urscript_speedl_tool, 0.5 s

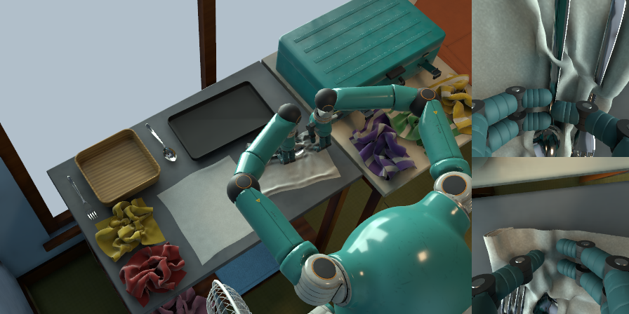R 310 1669 1086, 0 100 -2, 52 -2 -85, 12, tips 0 -15 145, 12 14 146, -12 14 146. L 192 1674 1038, -1 100 1, -36 -1 93, 0, tips 0 9 128, 12 -7 130, -12 -7 129. Base. Camera 2466, 2 85 52, 100 -2 0

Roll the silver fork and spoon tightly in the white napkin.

speedl(in_tool([0.000, 0.000, 0.000, 0.00, 0.00, 0.00]), a=5) # right
rq_move(222) # right
set_thumb([0.000, 0.000, 0.000]) # right
set_index([0.000, 0.000, 0.000]) # right
set_middle([0.000, 0.000, 0.000]) # right
speedl(in_tool([0.006, 0.000, -0.001, 0.00, 0.00, 0.00]), a=5) # left
rq_move(255) # left
set_thumb([0.000, 0.006, 0.003]) # left
set_index([0.000, -0.005, 0.002]) # left
set_middle([0.000, -0.007, 0.004]) # left
set_base([0.000, 0.000, 0.000])
